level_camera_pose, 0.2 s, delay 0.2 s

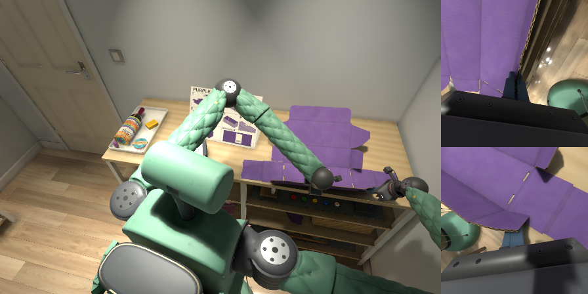R 624 1040 634, -32 82 47, 83 0 56, 0. L 358 1010 662, 9 88 46, -15 47 -87, 3. Base. Camera 1902, -5 74 68, 100 7 0
R656760408468582547583500556000 L590753416509588546485547413003 B500500500

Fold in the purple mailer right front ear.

R647756418467582547583500556000 L590753416509588546484547413000
